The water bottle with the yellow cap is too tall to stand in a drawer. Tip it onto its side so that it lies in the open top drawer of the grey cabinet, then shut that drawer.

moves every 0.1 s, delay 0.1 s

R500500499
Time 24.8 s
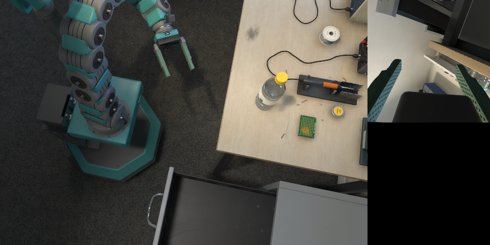C576 R493766362537513408590522539080e439710403

R504497498
R510493495501499500500
R521487491505495500500
R533481487510489501500
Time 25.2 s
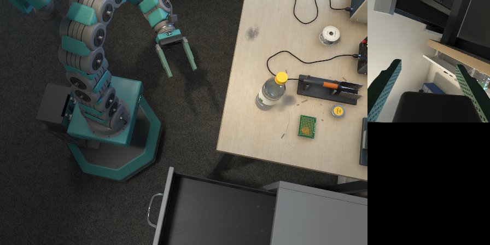C576 R497764360538514409589521540080e440709401

R541477484514485502500e486473450
R545475485516483503500e484472444
R545473486517481505500e490472435
R545474486517481506500e498475428
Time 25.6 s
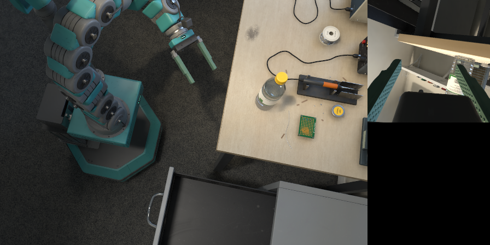C576 R515754354555535424577514562080e436698381

R544473486516481507500
R543473486516481508500
R542473486514483508500
R540473485511485508500
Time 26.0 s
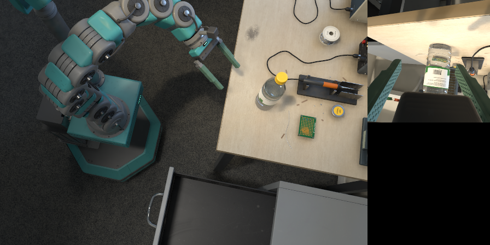C576 R534743348566558452556504583080e440689350

R533478487508489505500
R522485490504494502500
R511491494
hold
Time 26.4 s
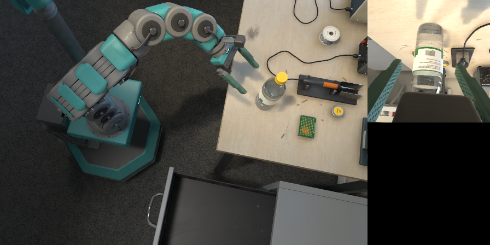C576 R547735344566567467545500589080e449688334

R500499499
hold
hold
hold
hold
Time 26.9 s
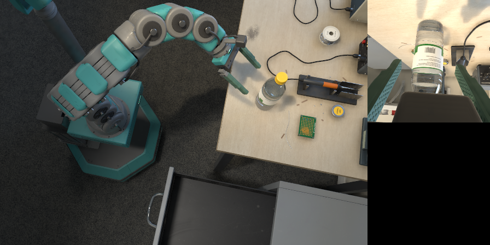C576 R548734343567567467545500589080e450688334

R499498499
hold
hold
R500501499
R507505495
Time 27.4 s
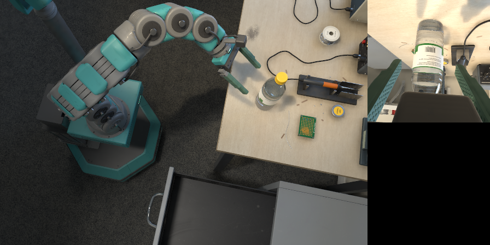C576 R547734343567567467545500589080e450688334

R515510491
R524517487e521510494
R530521484
R528520485
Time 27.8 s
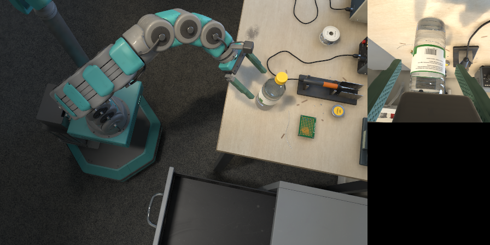C576 R554739340566567466545500589080e455690332

R522515488500500499492
R515510491
R509507494
R504503497500499500492
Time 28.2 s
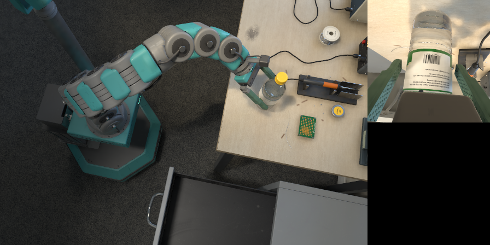C576 R565746335566567466545500589075e464694331

R500500499500499500492
R499498500500500500492
R499498499500500500492
hold
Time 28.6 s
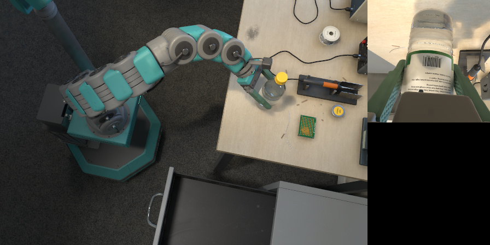C576 R566747334566567467545500589063e465695331

hold
R498499500500500499492
hold
R499499499500500500492
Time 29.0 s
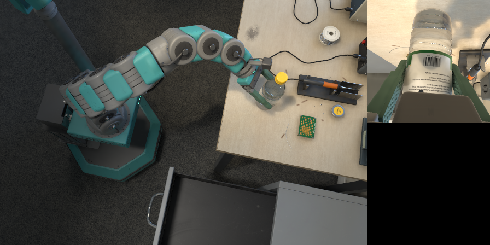C576 R566747334567567467544500590060e464695331

hold
R499497499
R498491498
R497482495501501500500
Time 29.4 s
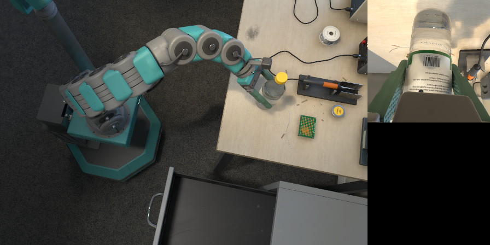C576 R566747334567567467544500590059e464695331

R495470488504503498500
R493461478507506496500
R489468466513512494500e487496477
R487482459518517491500
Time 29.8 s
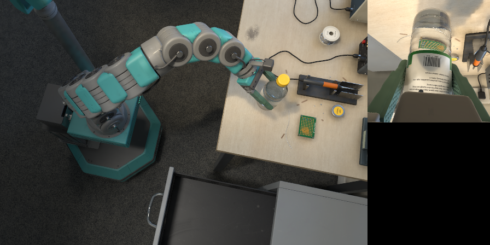C576 R564736329566568468549494587059e461692328

R487492457521519490500
R487499458522519491500
R487503459522519492500
R486504459521520492500
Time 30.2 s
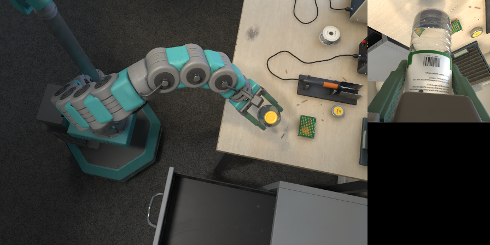C576 R559732310567568471567462564059e454693314

R486503459521520492500
R486502459522520492500e486511471
R487502459522520492500
R487503459521520493500
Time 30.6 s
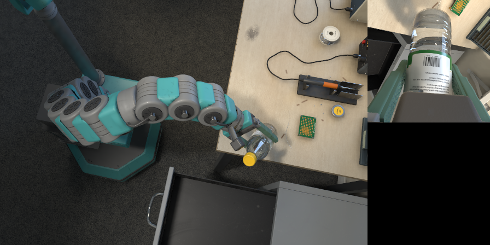C576 R554734292567569474574437524059e448698301

R487503460521520494500
R487503461521520493500
R487505461521520493500
R487506461522520494500
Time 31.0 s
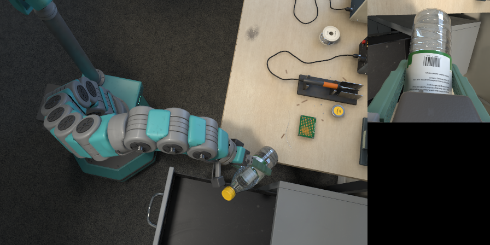C576 R549736274567571477567429479059e443702291

R487510462522520494500
R488515463521520494500
R488519465521521495500
R489523468521521495500
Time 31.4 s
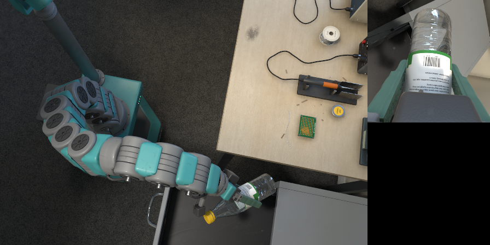C576 R544742256567572481548439437059e439707282

R491527473521520495500e495510491
R492531477521520496500e497505495
R492535481521521496500e498506494
R494538486521521496500e499507493
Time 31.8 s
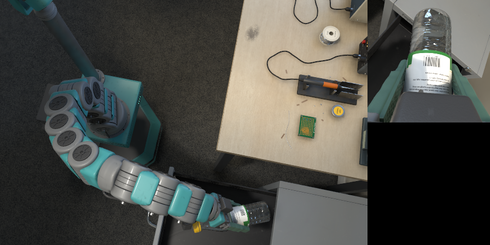C576 R540755243566573484519463409059e437712278

R495543490520520497500e500508493
R496547493519518497500e503511491
R496548495514513497500e502514490
R497547499508507499500
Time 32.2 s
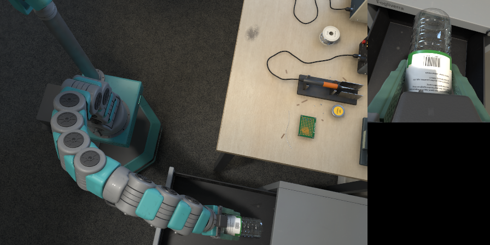C576 R538775237566574486487493401059e437717274

R498534501
R499520501
R498508501
R499501502500500500500
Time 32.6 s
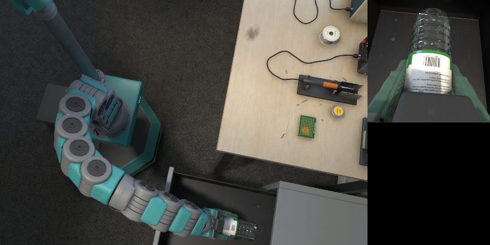C576 R538791236566574487481500402059e438723270

hold
R499497501
R499498501
R499504501
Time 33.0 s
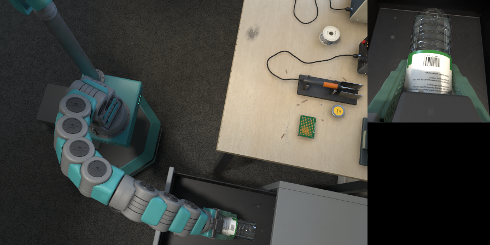C576 R538792236566574487481500402058e438724270

R499512501
R499518501
R499521501e505506496
R499520500e506504496
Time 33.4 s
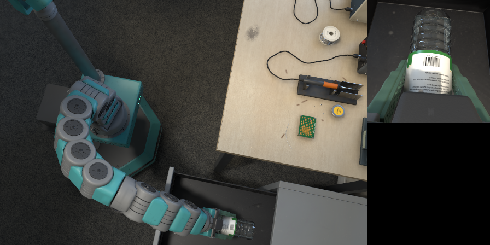C576 R538797237566574487481500402058e438726269

R499516500
R499509501
R498505501
hold
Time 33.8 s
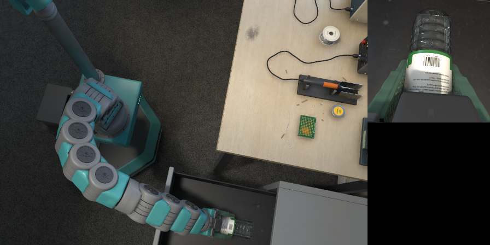C576 R538805236566574487481500402059e440729268

R499502501
hold
hold
R499498500
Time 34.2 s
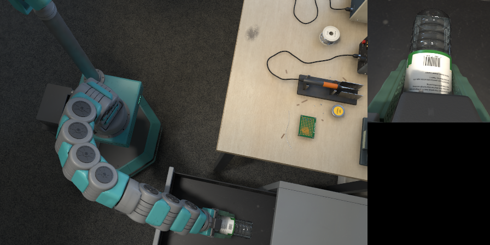C576 R538805237566574487481500402059e440729267

hold
hold
hold
R500499501500500500522
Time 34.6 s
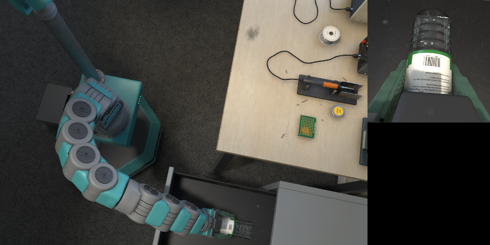C576 R538805236566574487481500402059e440729267

hold
hold
hold
hold
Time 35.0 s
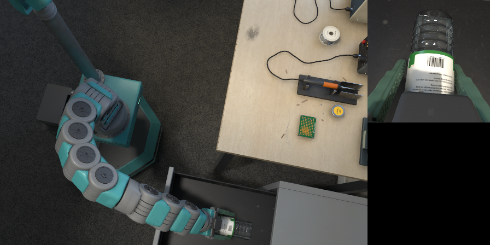C576 R538805236566574487481500402073e440729267

hold
hold
R498495501
R497489501
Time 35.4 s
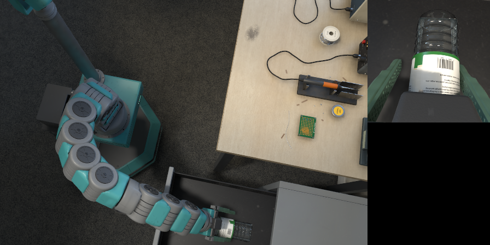C576 R538805236566574487481500402080e440729267

R495476502
R493463503
R488456503
R484455504
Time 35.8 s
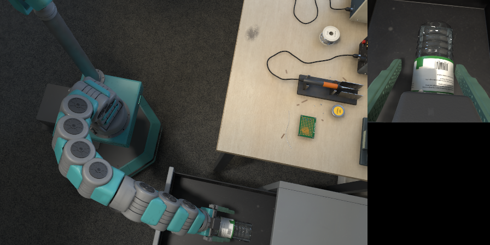C576 R536795237566574487481500402080e437723270

R477458504
R469466506
R462474508500500499500
R456483509
